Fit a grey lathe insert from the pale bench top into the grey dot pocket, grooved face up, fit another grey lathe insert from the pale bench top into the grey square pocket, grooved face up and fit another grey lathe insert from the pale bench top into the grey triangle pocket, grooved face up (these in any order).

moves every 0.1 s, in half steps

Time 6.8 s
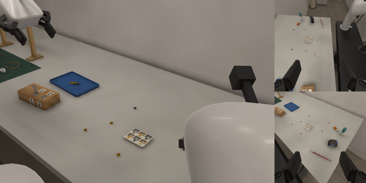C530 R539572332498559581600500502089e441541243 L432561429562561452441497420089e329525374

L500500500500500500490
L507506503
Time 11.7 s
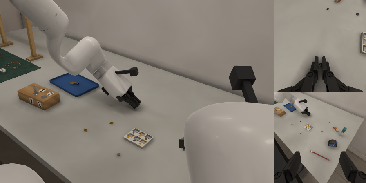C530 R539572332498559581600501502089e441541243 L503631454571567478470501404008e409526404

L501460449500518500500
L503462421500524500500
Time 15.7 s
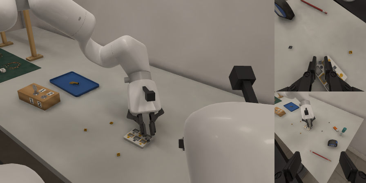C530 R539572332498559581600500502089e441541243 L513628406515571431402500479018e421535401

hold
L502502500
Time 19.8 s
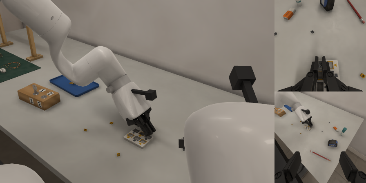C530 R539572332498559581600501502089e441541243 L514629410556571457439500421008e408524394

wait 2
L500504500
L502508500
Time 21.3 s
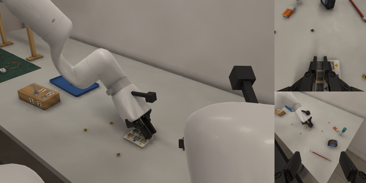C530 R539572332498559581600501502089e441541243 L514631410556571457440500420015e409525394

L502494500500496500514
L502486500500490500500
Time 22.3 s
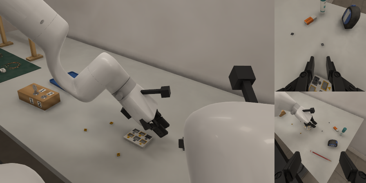C530 R539572332498559581600501502089e441541243 L525623404569571486481499402029e408524386

L544512471502460500500
L543516474502460500500
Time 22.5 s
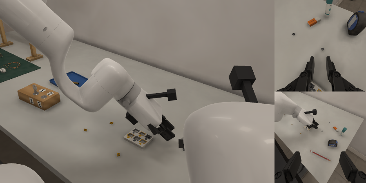C530 R539572332498559581600500502089e441541243 L529624402571571496494500400029e411526384

L537518476502462500500
L530516482500468500500
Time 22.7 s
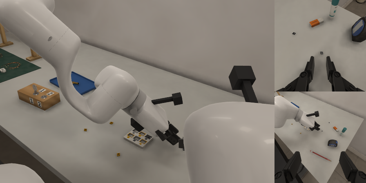C530 R539572332498559581600500502089e441541243 L533626399571571504506500400029e416530380

L521516489500476500500
L515512492502484500500
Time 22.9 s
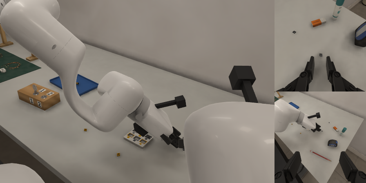C530 R539572332498559581600500502089e441541243 L534628398570571509514499401029e419533377

hold
hold
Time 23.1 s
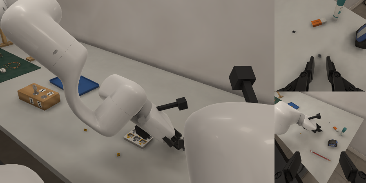C530 R539572332498559581600500502089e441541243 L535628397570571511516500401029e420535375

L501500504
hold
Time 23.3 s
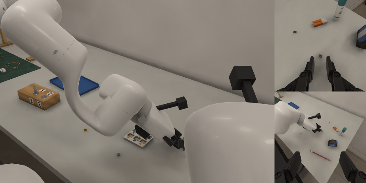C530 R539572332498559581600501502089e441541243 L535628398570571511516500401029e420535375

hold
L514506502500500500489
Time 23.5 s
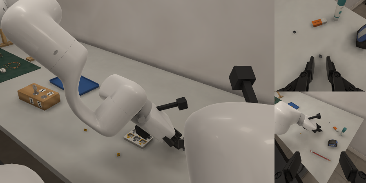C530 R539572332498559581600501502089e441541243 L535628398570571511516500401029e420535375

L527514502
L533524505
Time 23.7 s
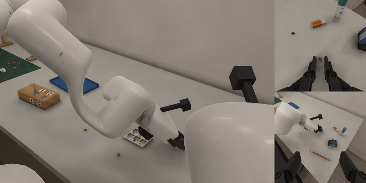C530 R539572332498559581600501502089e441541243 L538630398570571511516500401018e422537377

L531526504
L523520503
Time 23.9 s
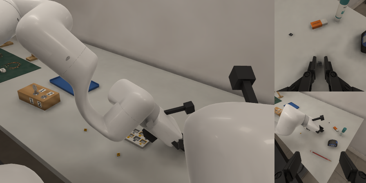C530 R539572332498559581600501502089e441541243 L541633398570571511516500401018e425539378

L510514501
L502504500
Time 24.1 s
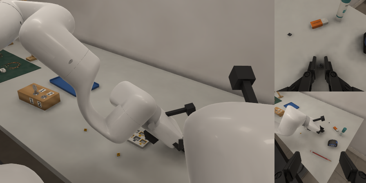C530 R539572332498559581600500502089e441541243 L542633399570571511516500401018e426541378

hold
L498502502
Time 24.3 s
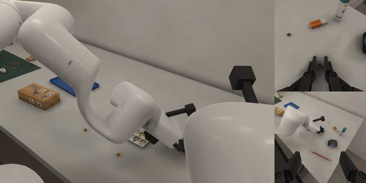C530 R539572332498559581600501502089e441541243 L542634398570571511516500401018e426541377

hold
L500502500500500500490
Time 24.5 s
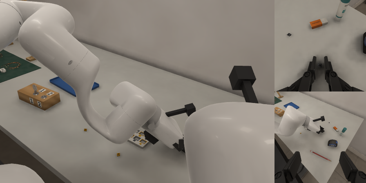C530 R539572332498559581600501502089e441541243 L542634399570571511516500401018e426541377

hold
hold
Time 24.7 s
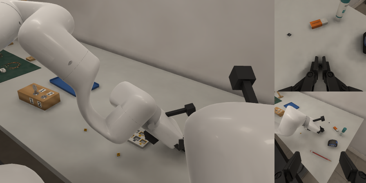C530 R539572332498559581600501502089e441541243 L542634398570571511516500401009e426541377

L500502500500500500497
hold
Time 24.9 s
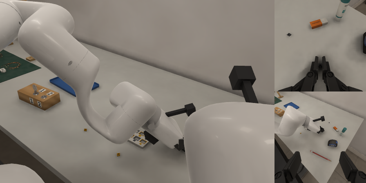C530 R539572332498559581600501502089e441541243 L542634398570571511516500401008e426541377

hold
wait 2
L498494502500504500500
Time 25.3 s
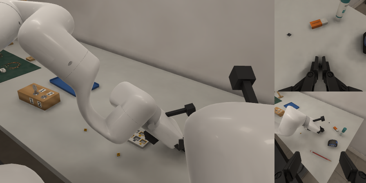C530 R539572332498559581600501502089e441541243 L542634398570571511515500401008e426541377

L494486503500508500500
L485472506500516500500
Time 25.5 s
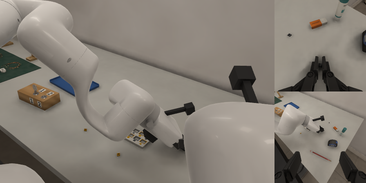C530 R539572332498559581600501502089e441541243 L541632399570571509512500401008e425540378

L475462506500524500500
L455462513500534500500
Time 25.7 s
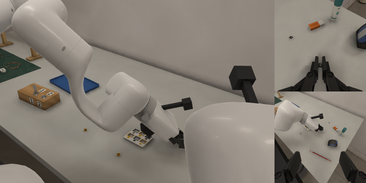C530 R539572332498559581600501502089e441541243 L538628400571571503504501400008e422536381

L440468517498540500500
L430476518498542500500
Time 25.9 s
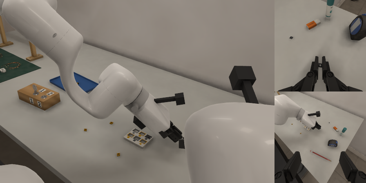C530 R539572332498559581600501502089e441541243 L532625401571570493490500401008e416530384

L424486521498542500500
L424496517498542500500
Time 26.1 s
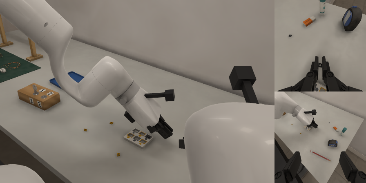C530 R539572332498559581600501502089e441541243 L525624403569570483476500403008e410525387

L422500521498544500500
L425508523500542502500
